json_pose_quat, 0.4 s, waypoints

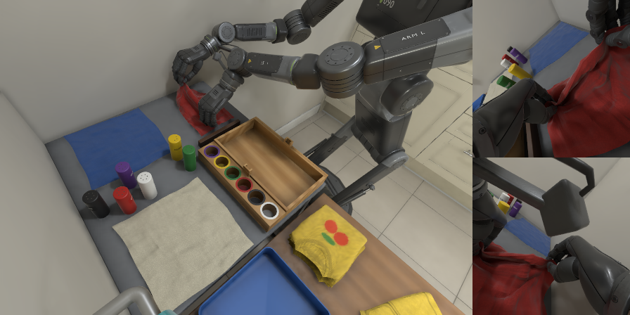R 588 -253 84, 44 19 -88, 81 34 48, 0, tips 15 49 120, 22 59 125, 4 57 124, -12 54 122, -28 56 109. L 529 -117 18, 3 -2 -100, -93 -37 -2, 0, tips 17 -47 122, 17 -60 127, 4 -52 124, -13 -49 122, -27 -51 109. Base. Camera 675 500 608, -25 -57 -78, -95 30 8
{"right": {"position": [0.588, -0.253, 0.084], "rotation": [0.138, 0.534, 0.808, 0.208], "gripper": 0.000, "thumb": [0.015, 0.049, 0.120], "index": [0.022, 0.059, 0.125], "middle": [0.004, 0.057, 0.124], "ring": [-0.012, 0.054, 0.122], "little": [-0.028, 0.056, 0.109]}, "left": {"position": [0.529, -0.117, 0.018], "rotation": [0.000, 0.828, -0.560, 0.019], "gripper": 0.000, "thumb": [0.017, -0.047, 0.122], "index": [0.017, -0.060, 0.127], "middle": [0.004, -0.052, 0.124], "ring": [-0.013, -0.049, 0.122], "little": [-0.027, -0.051, 0.109]}, "base": [0.000, 0.000, 0.000]}

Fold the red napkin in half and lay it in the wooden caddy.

{"right": {"position": [0.587, -0.254, 0.085], "thumb": [0.019, 0.069, 0.109], "index": [0.020, 0.043, 0.119], "middle": [0.004, 0.050, 0.121]}, "left": {"position": [0.528, -0.116, 0.023], "thumb": [0.019, -0.071, 0.109], "index": [0.020, -0.036, 0.117], "middle": [0.005, -0.046, 0.121], "ring": [-0.013, -0.050, 0.122]}}
